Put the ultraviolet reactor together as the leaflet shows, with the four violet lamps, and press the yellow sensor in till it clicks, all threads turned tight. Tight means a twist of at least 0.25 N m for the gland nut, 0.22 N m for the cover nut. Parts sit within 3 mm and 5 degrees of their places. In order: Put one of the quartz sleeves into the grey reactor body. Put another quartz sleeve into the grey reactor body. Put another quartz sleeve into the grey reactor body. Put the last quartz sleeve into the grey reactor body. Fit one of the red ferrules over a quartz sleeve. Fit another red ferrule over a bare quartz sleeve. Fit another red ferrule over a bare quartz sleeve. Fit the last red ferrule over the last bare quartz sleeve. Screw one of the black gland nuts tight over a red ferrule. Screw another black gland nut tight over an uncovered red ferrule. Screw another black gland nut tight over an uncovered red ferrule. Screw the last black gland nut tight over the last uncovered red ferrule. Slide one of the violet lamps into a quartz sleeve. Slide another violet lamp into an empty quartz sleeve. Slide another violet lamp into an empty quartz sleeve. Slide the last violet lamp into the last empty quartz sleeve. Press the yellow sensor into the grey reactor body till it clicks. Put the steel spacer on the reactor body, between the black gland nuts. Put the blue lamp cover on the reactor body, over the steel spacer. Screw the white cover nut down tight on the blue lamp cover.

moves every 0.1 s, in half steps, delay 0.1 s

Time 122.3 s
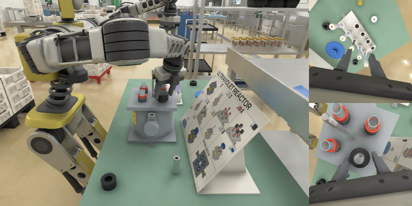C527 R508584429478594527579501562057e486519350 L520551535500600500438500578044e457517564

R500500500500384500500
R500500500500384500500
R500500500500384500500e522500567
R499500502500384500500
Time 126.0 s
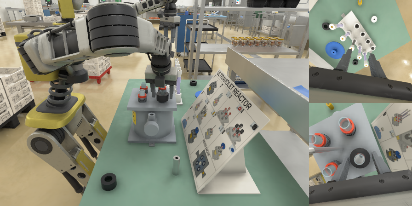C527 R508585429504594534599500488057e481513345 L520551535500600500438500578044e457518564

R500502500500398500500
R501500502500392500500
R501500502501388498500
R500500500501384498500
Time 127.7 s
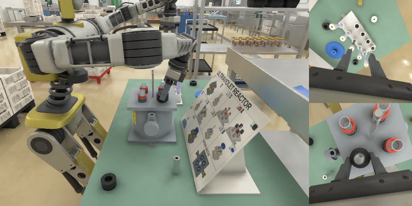C527 R508585429467594509528501596047e492524361 L520551535500600500438500578044e457518564

R500498500502612501490
R500498500500610500500
R500498500501608498500
R499498502501602498500e475454480
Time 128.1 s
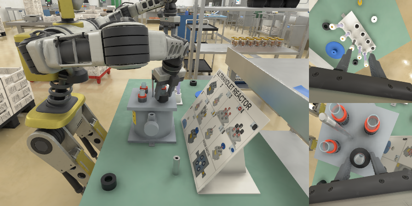C527 R508585429486594531591500541047e485520348 L520551535500600500438500578044e457518564

R499498502500594500500
R500498500500592500500
R501498498501592502500e492454519
R500498500500588500490
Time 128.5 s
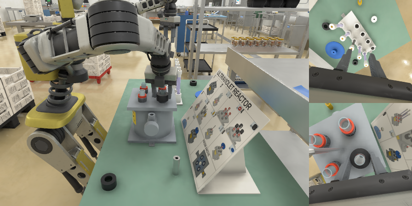C527 R508585429510594532596499471047e481511346 L520551535500600500438500578044e457517564

R500498500499562502490
R500498500500528500460
R499500498500508500490
R499500498500504500490
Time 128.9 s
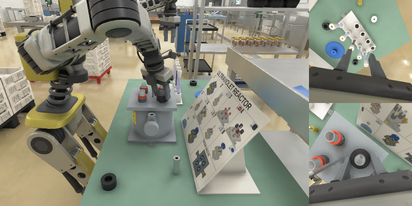C527 R508585430523594526575500434048e481504351 L520551535500600500438500578044e457517564

R499500498499504502490
hold
hold
R499500498499510502500
R499500498499516502500
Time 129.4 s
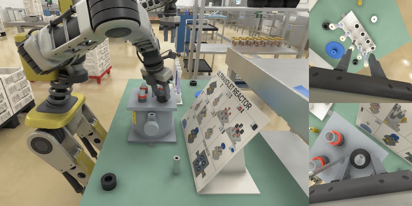C527 R508585430523594526575500433047e481504351 L520551535500600500438500578044e457517564

R498500499500512500500
R500500500500506500500
hold
hold
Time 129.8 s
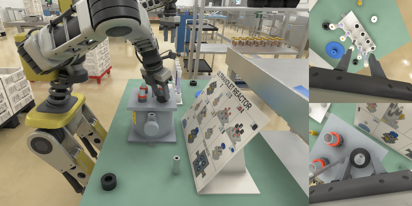C527 R508585429525594524570500429047e481504351 L520551535500600500438500578044e457517564

R500500500500502500511
hold
hold
hold
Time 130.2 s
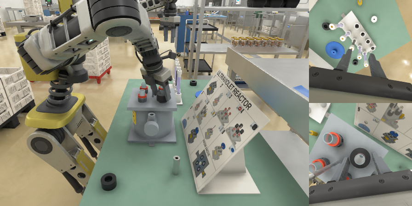C527 R508585429525594524570500428058e481504351 L520551535500600500438500578044e457517564

R500484500
R500460500
R500446494498500501500
R498450485497500503500
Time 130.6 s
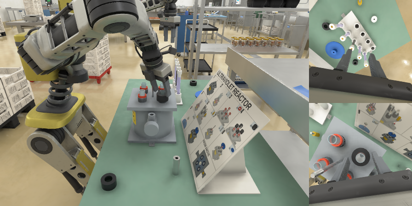C527 R508579429525594524569500428058e480502351 L520551535500600500438500578044e457517564

R493452460494500507500
R487448425488500511500
R482444399485500516500e439492440
R480444385482500520500e437496444
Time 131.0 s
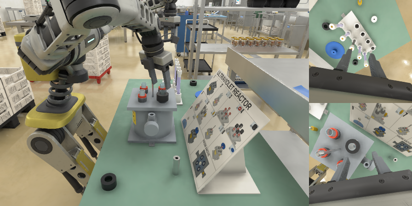C527 R506568417519597518569500428058e473499343 L520551535500600500438500578044e457517564

R478444383479500521500e442502449
R478446383479500521500e446506457
R481452396482500518500e454508465
R486464421488500513500e465506477
